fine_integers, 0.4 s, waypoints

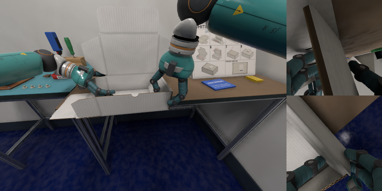R 453 -110 852, 15 9 -98, -60 -78 -16, 31, tips 0 -24 145, 12 25 146, -12 24 146. L 568 86 837, 1 -87 -49, 95 -14 27, 52, tips 0 32 145, 12 -39 148, -12 -34 147. Base. Head -6 35. Camera 195 -9 1042, 82 -8 -57, -10 -99 0
45316,-10952,85187,-28382,9741,-1628,3126,0,-2393,14471,1151,2459,14595,-1151,2426,14583,56755,8565,83652,17498,12819,-7401,5179,0,3233,14506,1152,-3935,14835,-1151,-3377,14683,0,0,0,-1034,6100

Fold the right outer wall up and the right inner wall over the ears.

45294,-11556,84745,-30082,5860,-2998,1786,0,-1660,14279,1152,1805,14501,-1151,1968,14509,56214,9023,81771,17644,12842,-7210,5167,0,3336,14507,1151,-3627,14686,-1151,-3412,14688,18,-1,2,-1031,6099
